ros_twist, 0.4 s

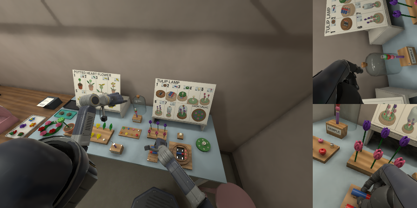R 397 136 826, -5 34 -94, 99 13 0, 2, tips 15 35 124, 16 59 125, 7 44 73, -10 40 65, -21 39 59. L 521 449 1055, 46 44 -77, -69 72 0, 72, tips 15 12 123, 16 -105 124, 6 -44 75, -10 -40 66, -22 -39 60. Base. Camera 110 28 1572, 67 22 -71, 32 -95 0

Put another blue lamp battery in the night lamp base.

right_twist: {linear: {x: -0.001, y: -0.002, z: 0.008}, angular: {x: 0.00, y: 0.00, z: 0.00}}
right_gripper: {position: 0.000}
right_thumb: {thumb_x: 0.002, thumb_y: 0.007, thumb_z: -0.004}
right_index: {index_x: 0.003, index_y: -0.007, index_z: -0.003}
right_middle: {middle_x: 0.000, middle_y: 0.000, middle_z: -0.006}
right_ring: {ring_x: 0.000, ring_y: 0.000, ring_z: -0.006}
right_little: {little_x: 0.000, little_y: -0.002, little_z: -0.003}
left_twist: {linear: {x: 0.000, y: 0.000, z: 0.000}, angular: {x: 0.00, y: 0.00, z: 0.00}}
left_gripper: {position: 0.072}
left_thumb: {thumb_x: 0.000, thumb_y: 0.000, thumb_z: 0.000}
left_index: {index_x: 0.000, index_y: 0.000, index_z: 0.000}
left_middle: {middle_x: 0.000, middle_y: 0.000, middle_z: 0.000}
left_ring: {ring_x: 0.000, ring_y: 0.000, ring_z: 0.000}
left_little: {little_x: 0.000, little_y: 0.000, little_z: 0.000}
cmd_vel: {linear: {x: 0.000, y: 0.000}, angular: {z: 0.000}}
